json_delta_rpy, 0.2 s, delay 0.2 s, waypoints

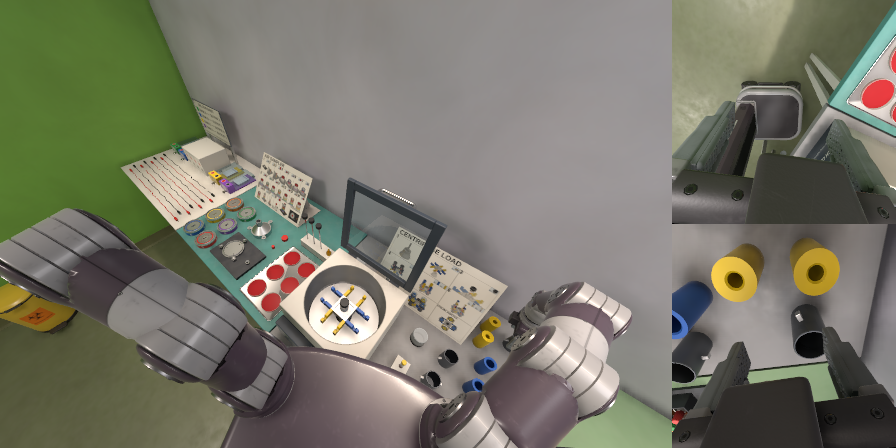R 422 -520 900, -7 -11 -99, 92 -40 -2, 75. L 102 484 1067, 0 1 -100, 98 -18 0, 94. Base. Camera 18 21 1747, 66 18 -73, 26 -97 0

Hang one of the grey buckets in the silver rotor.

{"right": {"position": {"x": 15.7, "y": -46.7, "z": -25.9}, "rotation": {"roll": -1.5, "pitch": -0.1, "yaw": 13.1}}, "left": {"position": {"x": 0.1, "y": -0.4, "z": 0.2}}, "base": {"forward": -0.5, "left": -0.1, "turn_left": 0.0}}
